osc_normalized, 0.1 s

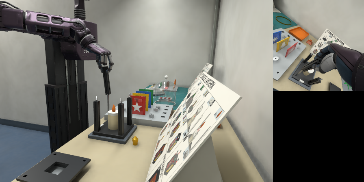R 426 -205 227, 7 12 -99, 97 23 9, 13, tips 13 25 104, 20 50 105, 5 51 105, -8 36 47, -18 35 42. Base. Camera 920 -757 287, -51 83 -20, 85 53 2

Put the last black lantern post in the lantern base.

[0.000, 0.002, -0.012, 0.000, 0.000, 0.000, 0.99, 0.000, 0.000, 0.000, 0.000, 0.000, 0.000, 0.000, 0.000, 0.000, 0.000, 0.000, 0.000, 0.000, 0.000, 0.000, 0.000, 0.000, 0.000]
